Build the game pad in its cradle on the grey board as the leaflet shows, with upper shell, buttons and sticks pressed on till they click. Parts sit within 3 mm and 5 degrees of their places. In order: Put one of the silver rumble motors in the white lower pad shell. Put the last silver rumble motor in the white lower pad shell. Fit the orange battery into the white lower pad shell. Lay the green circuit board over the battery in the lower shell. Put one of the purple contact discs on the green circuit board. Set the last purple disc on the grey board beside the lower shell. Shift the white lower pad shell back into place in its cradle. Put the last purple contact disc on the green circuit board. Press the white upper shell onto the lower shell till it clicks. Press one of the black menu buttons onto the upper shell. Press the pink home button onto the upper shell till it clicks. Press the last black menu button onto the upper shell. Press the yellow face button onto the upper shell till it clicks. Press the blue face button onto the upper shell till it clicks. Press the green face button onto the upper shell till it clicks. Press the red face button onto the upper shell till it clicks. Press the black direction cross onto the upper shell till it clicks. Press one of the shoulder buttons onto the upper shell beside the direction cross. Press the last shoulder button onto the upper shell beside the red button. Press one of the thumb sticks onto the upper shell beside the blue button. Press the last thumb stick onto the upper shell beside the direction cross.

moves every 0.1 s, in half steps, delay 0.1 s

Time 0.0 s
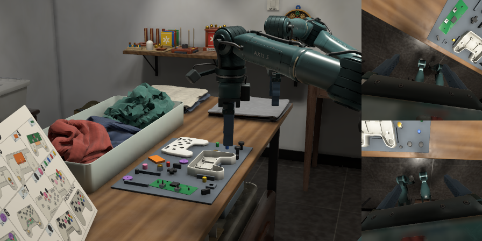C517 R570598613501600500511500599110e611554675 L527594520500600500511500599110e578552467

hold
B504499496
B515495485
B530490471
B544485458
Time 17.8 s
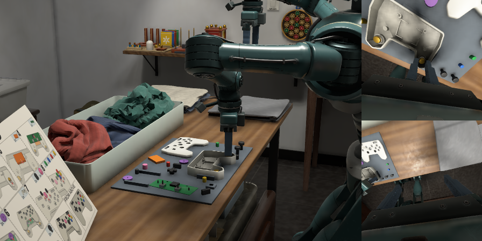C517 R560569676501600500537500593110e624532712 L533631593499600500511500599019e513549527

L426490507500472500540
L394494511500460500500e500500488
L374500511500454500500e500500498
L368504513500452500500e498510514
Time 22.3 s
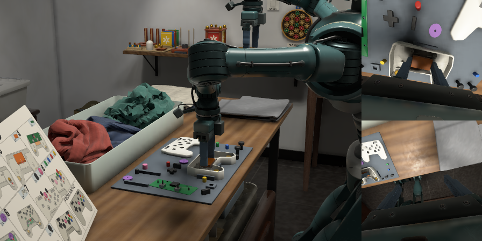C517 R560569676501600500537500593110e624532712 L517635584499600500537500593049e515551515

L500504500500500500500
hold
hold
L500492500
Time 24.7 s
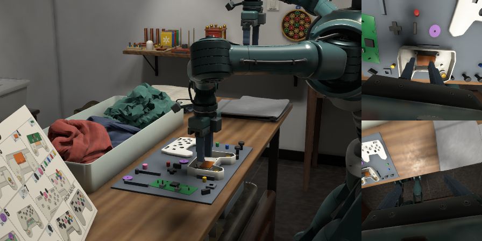C517 R560569676501600500537500593110e624531712 L514630579499600500556500583031e516548509

L462492448500582500500e518490458
L462502448498582500500
L462506448498580500500
L464510448500580500500
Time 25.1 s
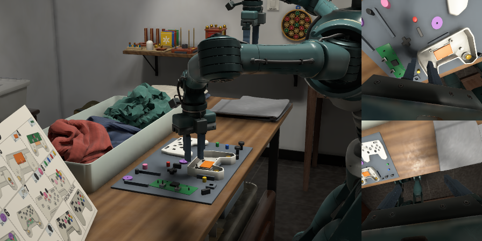C517 R560569676501600500537500593110e624531712 L507627569499600500592501538029e520546500

L464508448500580500500
L462508448500582502500e518498470
L466508450500578502500
L472508462500562500500
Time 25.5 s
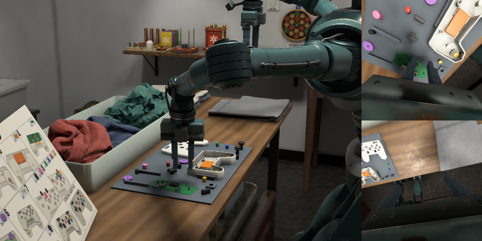C517 R560569676501600500537500593110e624531712 L499629558500600500598500482029e524547492

L482508474498542500500
L490504488498522500500
L496502496500508500500
hold
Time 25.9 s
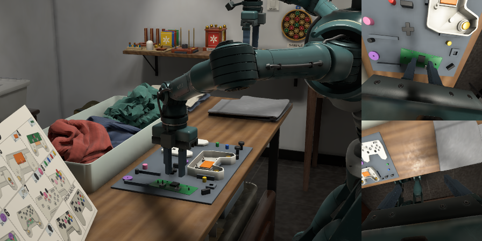C517 R560569676501600500537500593110e624531712 L495631552500600499587500451029e526548489

L500500500
L500502500
L500518500
L500534498
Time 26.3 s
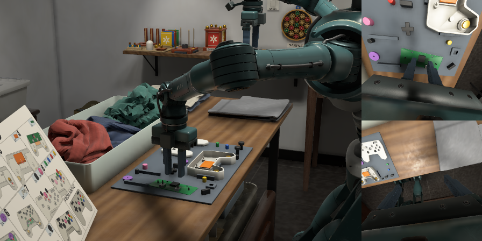C517 R560569676501600500537500593110e624531712 L495631552500600500587500451029e526548489

L500534498
L500524500
L500512502
L500508500500500502471
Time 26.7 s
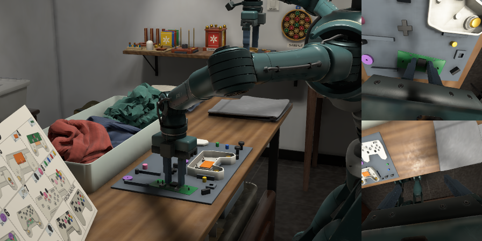C517 R560569676501600500537500593110e624531712 L495637551500600500587500451029e525550491

hold
hold
hold
L500498500
L500486500
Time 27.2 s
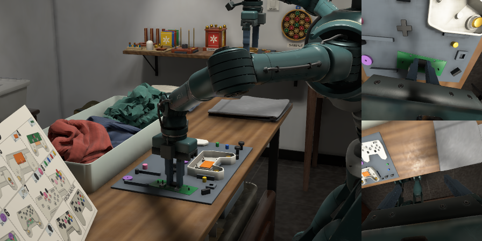C517 R560569676501600500537500593110e624531712 L495638551499600500587501451019e525551491

L500472502500498500500
L506464512500484500500
L514462522500466498500e496480508
L524466538500444500500
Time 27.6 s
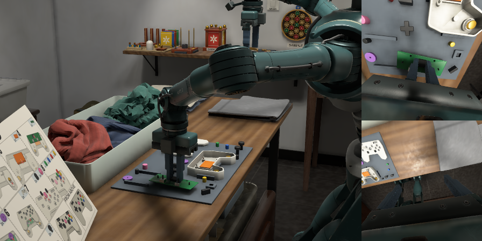C517 R560569676501600500537500593110e624531712 L495633552499600500589501455019e525549490

L530472548500428500500
L534484552500422500500
L534492554500420498500e480494536
L534500552500418498500e480494540
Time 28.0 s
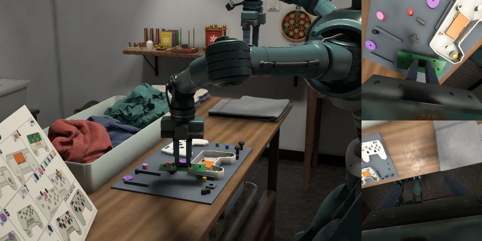C517 R560569676501600500537500593110e624531712 L501627561499600500600501500019e523547494

L532504554500418500500e480496542
L532506552500418500500e480502546
L532506554500418500500
L534508552500420500500
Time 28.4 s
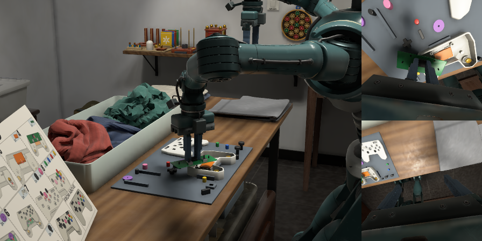C517 R560569676501600500537500593110e624531712 L508628572499600499584501555019e519546504

L532508550500422500500
L526506540502438500500
L518506528502456500500e494500524
L508504514500478500500
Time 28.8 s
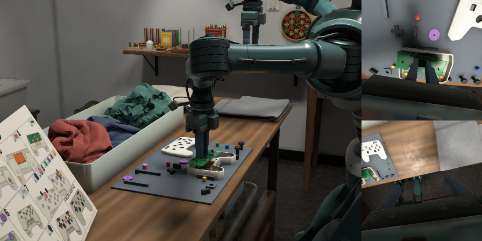C517 R560569676501600500537500593110e624531712 L514629582499600499545501589019e515548513

L502500504
hold
hold
hold
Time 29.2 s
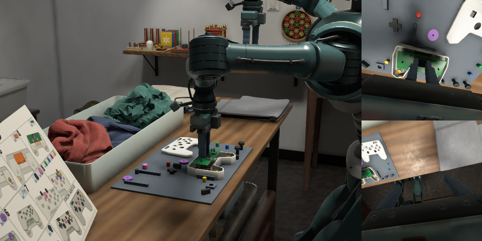C517 R560569676501600500537500593110e624532712 L515630584499600499536501593019e515547515

hold
L500502500
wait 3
L500512500
L500522500
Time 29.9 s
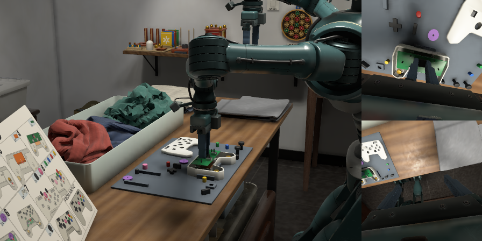C517 R560569676501600500537500593110e624532712 L515630584499600499536501593019e515548515

L500522500
L500514500
L500510500
L500508500
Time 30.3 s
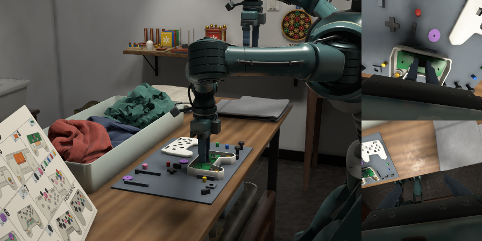C517 R560569676501600500537500593110e624532712 L515634584499600499536501593019e515550516

hold
hold
L500502500500500500510
L500502500500500500506
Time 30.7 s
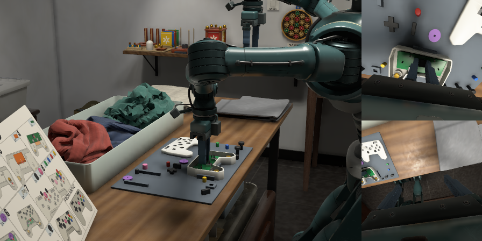C517 R560569676501600500537500593110e624532712 L515635584499600499536501593019e515550516

hold
hold
L500494498
L500480498
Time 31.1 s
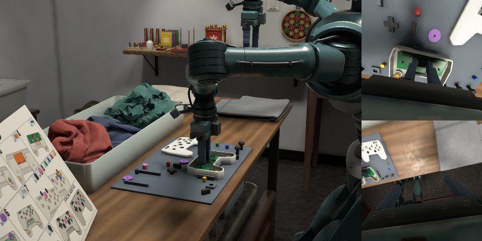C517 R560569676501600500537500593110e624532712 L515635584499600499536501593025e515550516

L492472506500508500500
L478474516500522500500
L458484528500542500511
L440496539500562500500e492502538
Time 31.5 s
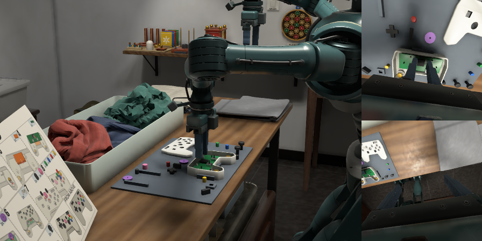C517 R560569676501600500537500593110e624532712 L512630586499600500546501589025e515548516

L440504539500564500500e492506544
L452510530500550500500e494510538
L472508518500530500500e498506520
hold
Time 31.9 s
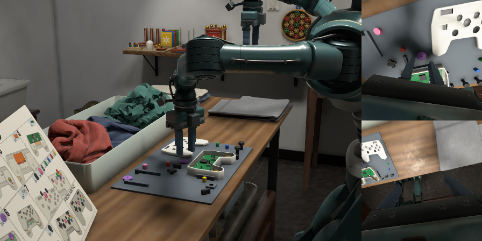C517 R560569676501600500537500593110e624531712 L501631593499600499576501565036e513549524

L498500502
hold
hold
L500520500
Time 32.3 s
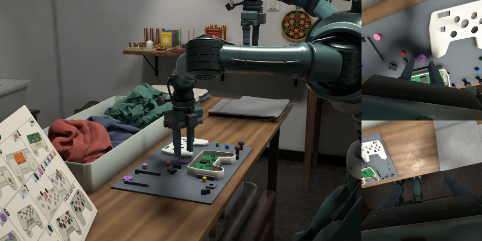C517 R560569676501600500537500593110e624532712 L501631594499600499578501563036e513550525

L500538500
L498538498
L500524500
L500512500
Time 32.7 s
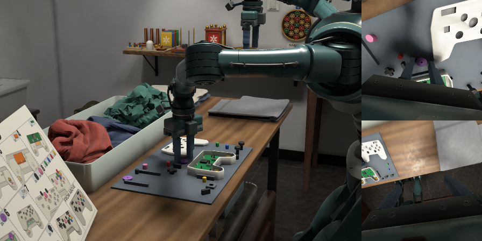C517 R560569676501600500537500593110e624532712 L501637593499600499578501563036e513553526

L500508500502502500487
hold
L500500500500500500500
hold
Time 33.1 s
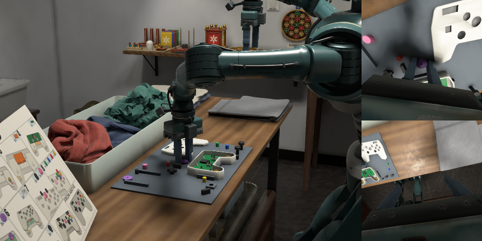C517 R560569676501600500537500593110e624532712 L501638593499600500578500562026e513554526

L500496500
L500472500
L502448500500502500496
L520448502500516500500
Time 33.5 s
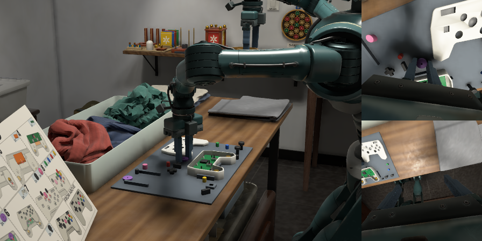C517 R560569676501600500537500593110e624532712 L501635594499600500578501562025e513553526

L544464504500532500500e502474492
L574484505500552500500e502478498
L590498505500564500500
L580506503498558500500
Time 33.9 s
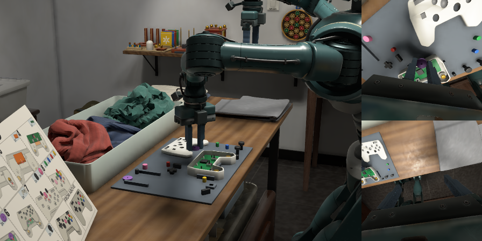C517 R560569676501600500537499593110e624532712 L512628594499600500592501539025e514548524

L554504504500540500500
L526506502500520498500
L508504500
hold
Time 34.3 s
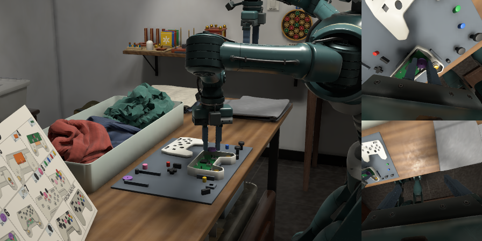C517 R560569676501600500537500593110e624532712 L521629595499600500599501514025e514548526

hold
L500510500
L500520500
L502524500
L500520500
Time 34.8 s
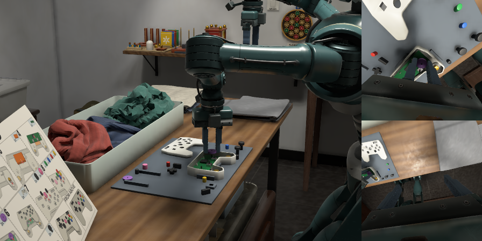C517 R560569676501600500537500593110e624532712 L521631595499600500599501515025e513549526

L500514500
L500508500
L500504500
hold
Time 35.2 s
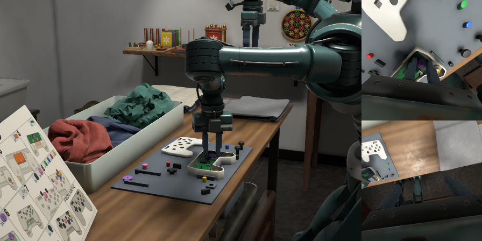C517 R560569676501600500537500593110e624532712 L521634595499600500599501515025e513551526

hold
L500500500500500500510
L500500500500500500506
L498498500
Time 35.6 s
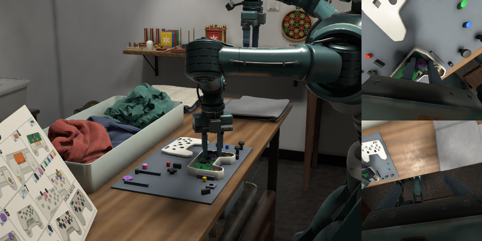C517 R560569676501600500537500593110e624532712 L522635595499600500599501515033e513551526

L498484500
L494468498
L478460490500504502500
L458464480500510502504
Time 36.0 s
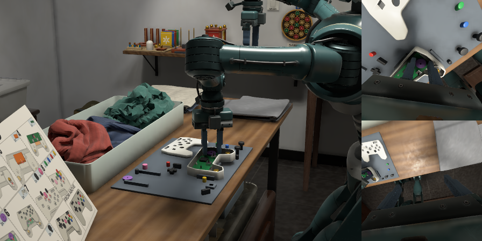C517 R560569676501600500537500593110e624533712 L521631594500600500599500515031e513550526

L430474465500516502500
L414486455500522500500e508494456
L404496449500524500500e508500460
L404504449500526500500e508504464
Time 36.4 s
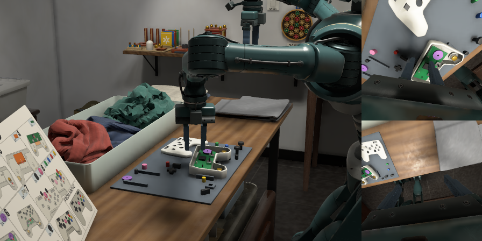C517 R560569676501600500537500593110e624532712 L506626587499600500600501502035e515547518

L404510447500526500500e506512472
L406510449500524500500e504510482
L404510449500524500500
L404512449500526502500
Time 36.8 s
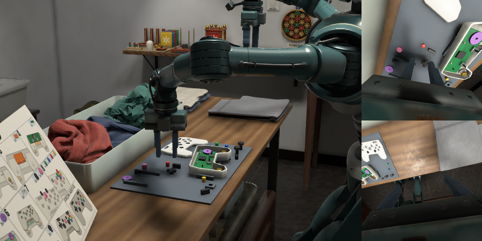C517 R560569676501600500537500593110e624533712 L486628576500600500599500485035e516549512

L404512447500526502500
L408512449500524502500
L428510463500518500500
L452510476500514500500
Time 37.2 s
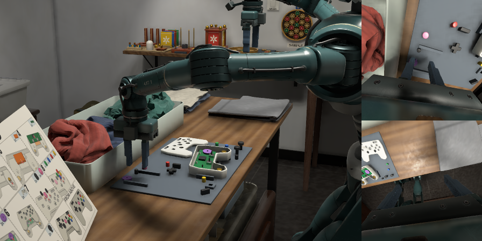C517 R560569676501600500537500593110e624533712 L467630565500600500595500468035e516553512

L476504490
L492502496
hold
hold
L498518500
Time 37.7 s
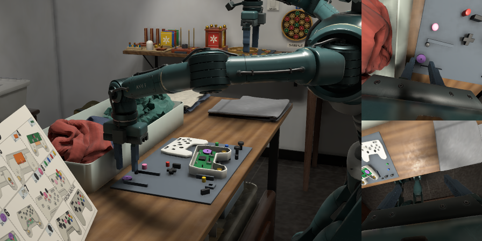C517 R560569676501600500537500593110e624533712 L463631563500600500593500464035e515555514

L498534502
L500536502
L500524502e500504506
L500512500
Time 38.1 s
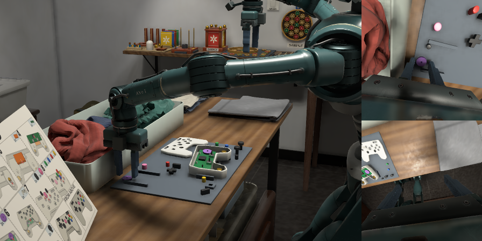C517 R560569676501600500537500593110e624533712 L463636563500600500593500464035e515558515

L500506502
hold
L500502500498500502488
hold
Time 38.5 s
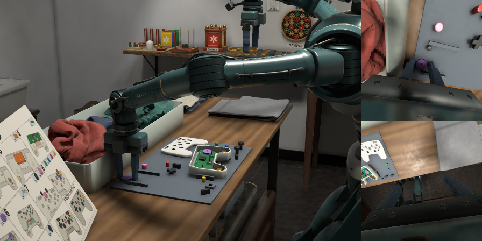C517 R560569676501600500537500593110e624533712 L463638563500600500593500464035e515558516

L500500500500500500500
L500500500500500500495
L500500500500500500500
hold
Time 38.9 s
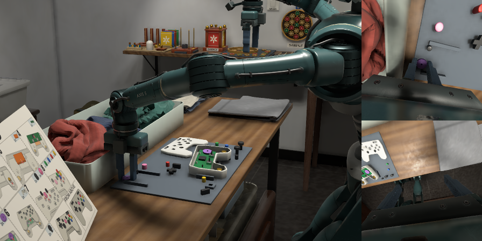C517 R560569676501600500537500593110e624533712 L463638563500600499593500464025e515558516

L500494500
L500486500
L510478502
L530476506
